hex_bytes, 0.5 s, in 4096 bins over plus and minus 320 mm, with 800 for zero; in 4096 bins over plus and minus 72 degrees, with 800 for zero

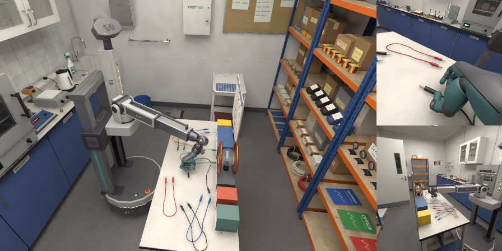R 5 1126 1016, 6 90 -43, -99 2 -10, 6, tips 17 30 103, 18 65 104, 6 36 87, -9 31 78, -18 32 70. Base. Camera 1152, 0 59 81, 100 -1 0

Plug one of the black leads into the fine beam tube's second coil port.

7F97FE8F1810836833F1E8017FE8078017FE8068058027FF8008028057FC800801800800800
